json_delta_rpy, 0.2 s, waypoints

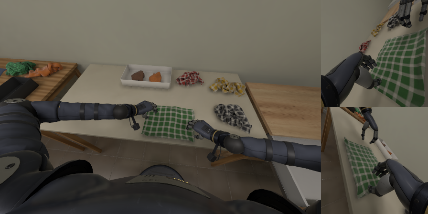R 377 -138 878, 20 19 -96, 64 72 28, 41, tips 15 19 124, 21 75 125, 4 75 125, -12 75 122, -28 78 109. L 459 115 887, 21 -18 -96, -67 69 -27, 41, tips 15 -19 125, 21 -75 125, 4 -75 125, -12 -75 122, -28 -77 109. Base. Head 8 55. Camera 122 10 1465, 57 8 -82, 14 -99 0

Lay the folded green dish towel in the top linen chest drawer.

{"right": {"position": {"x": 1.8, "y": 10.8, "z": 0.0}, "rotation": {"roll": -2.7, "pitch": 1.9, "yaw": 7.7}, "thumb": {"thumb_x": 0.0, "thumb_y": -0.7, "thumb_z": 0.0}, "index": {"index_x": 0.0, "index_y": 0.6, "index_z": 0.0}, "middle": {"middle_x": 0.0, "middle_y": 0.1, "middle_z": 0.0}, "ring": {"ring_x": 0.0, "ring_y": 0.2, "ring_z": 0.0}, "little": {"little_x": 0.0, "little_y": 0.4, "little_z": 0.0}}, "left": {"position": {"x": 21.4, "y": -12.2, "z": -0.4}, "rotation": {"roll": 2.2, "pitch": 2.1, "yaw": -7.7}, "grip": 0.44, "thumb": {"thumb_x": 0.1, "thumb_y": 0.2, "thumb_z": 0.0}, "index": {"index_x": 0.0, "index_y": -0.2, "index_z": 0.0}, "middle": {"middle_x": 0.0, "middle_y": -0.1, "middle_z": 0.0}, "ring": {"ring_x": 0.0, "ring_y": -0.2, "ring_z": 0.0}, "little": {"little_x": 0.0, "little_y": -0.6, "little_z": 0.0}}, "base": {"forward": -0.1, "left": 0.0, "turn_left": 0.0}}
